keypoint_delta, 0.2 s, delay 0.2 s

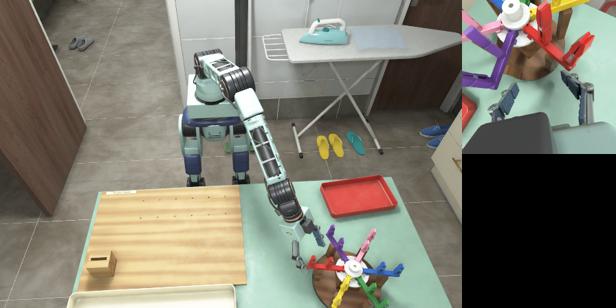R 249 1069 512, 41 85 -32, -60 -1 -80, 106. Base. Camera 1131, -2 74 67, 100 2 0

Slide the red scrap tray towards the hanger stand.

R460419530500500500501501500 B500500500
